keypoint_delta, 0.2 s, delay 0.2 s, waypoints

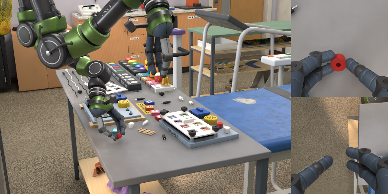R 30 236 968, 0 100 0, -35 0 94, 20, tips 0 -19 145, 12 18 147, -12 18 147. L -120 547 1303, 48 85 -23, -62 13 -78, 16, tips 0 17 146, 12 -16 146, -12 -15 147. Base. Camera 1387, -1 30 95, 100 3 0

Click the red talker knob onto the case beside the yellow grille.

R500500500499500504501500496t500500500i500499500m500500500 L470538514568441483548441461t500494498i500504499m500505498 B500500500
